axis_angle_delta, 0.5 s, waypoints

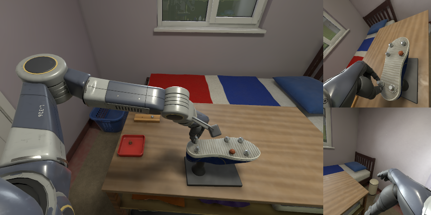R 302 -502 374, 61 8 -79, 60 -70 39, 96, tips 15 -12 123, 21 106 124, 4 106 125, -13 107 122, -28 104 102. L 493 49 201, 0 1 -100, -91 41 0, 3, tips 16 -34 124, 15 -60 126, 7 -44 65, -10 -42 58, -22 -41 53. Base. Head 22 39. Camera 111 31 636, 72 29 -63, 37 -93 0

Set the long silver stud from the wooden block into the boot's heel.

right position: 0.0 0.0 0.0; rotation: -0.84 -0.36 -0.40 0.1
left position: 0.0 0.0 -0.3; rotation: -0.01 0.01 -1.00 43.0; gripper: 0.0; thumb: 0.1 -1.1 -0.4; index: 0.2 1.4 -0.5; middle: 0.0 -0.1 0.0; ring: 0.0 0.0 0.0; little: 0.0 0.0 0.0
base: 0.0 0.0 0.0
